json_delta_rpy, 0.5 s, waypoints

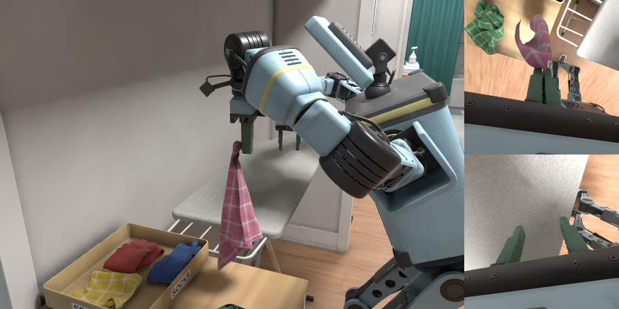R 391 -250 1012, 0 0 -100, -97 -26 0, 55. L 384 397 1212, 1 -9 -100, 5 -100 9, 2. Base. Camera 179 1154 1466, 29 -90 -33, -95 -30 -1

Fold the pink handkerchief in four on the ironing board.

{"right": {"position": {"x": 0.1, "y": -0.9, "z": -0.2}, "rotation": {"roll": 0.1, "pitch": 0.0, "yaw": 0.0}}, "left": {"position": {"x": 31.7, "y": -51.7, "z": 57.9}, "rotation": {"roll": -4.3, "pitch": -0.3, "yaw": -0.3}, "grip": 0.00}, "base": {"forward": 0.0, "left": 0.1, "turn_left": 0.0}}
